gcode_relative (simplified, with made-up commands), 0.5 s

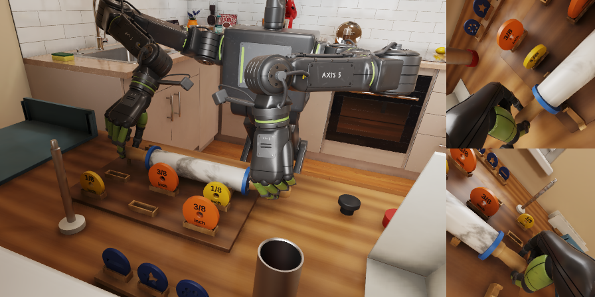R 526 -199 47, 4 -13 -99, 100 0 4, 15, tips 15 27 124, 15 72 126, 7 44 74, -10 40 66, -21 39 60. L 531 160 50, -53 26 -81, -84 -1 55, 9, tips 15 -31 123, 15 -66 125, 7 -45 63, -10 -43 56, -22 -42 51. Camera 1047 240 378, -84 -32 -44, -38 93 4

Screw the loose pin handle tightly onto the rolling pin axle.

T1 G91 G1 X1.5 Y-0.9 Z0.1 A-0.1 B15.2 C-0.1 S10.4
T1 M100 (thumb) 0.2 3.2 0.1
T2 G91 G1 X-3.9 Y-0.1 Z0.7 A0.8 B-26.6 C0.1 S0.0
